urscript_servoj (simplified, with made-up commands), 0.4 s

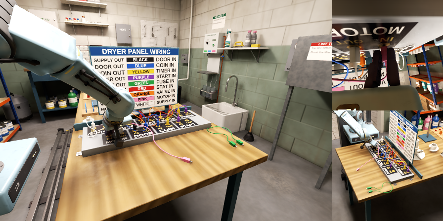R joints 50 54 59 116 -27 53 -114, 469 31 54, -22 57 -79, -94 -35 1, 11. Torso joints 447. Base. Camera 445 -574 358, 40 85 -35, 91 -42 1
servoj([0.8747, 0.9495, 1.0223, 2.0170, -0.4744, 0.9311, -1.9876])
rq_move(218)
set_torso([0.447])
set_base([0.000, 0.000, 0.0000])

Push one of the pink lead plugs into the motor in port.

servoj([0.8552, 0.9781, 0.9912, 2.0175, -0.4877, 0.8940, -1.9768])
rq_move(255)
set_base([0.000, 0.000, 0.0001])
